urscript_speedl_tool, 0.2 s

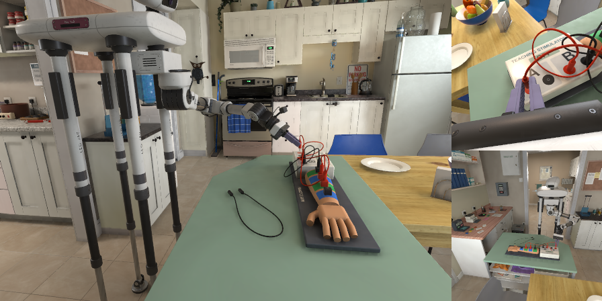R 299 283 1078, 74 57 -36, -43 -1 -90, 10. Base. Camera 392, -1 27 96, 100 3 0

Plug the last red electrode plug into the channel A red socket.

speedl(in_tool([0.003, -0.001, 0.006, 0.00, 0.00, 0.00]), a=5)
rq_move(255)
set_base([0.000, 0.000, 0.00])
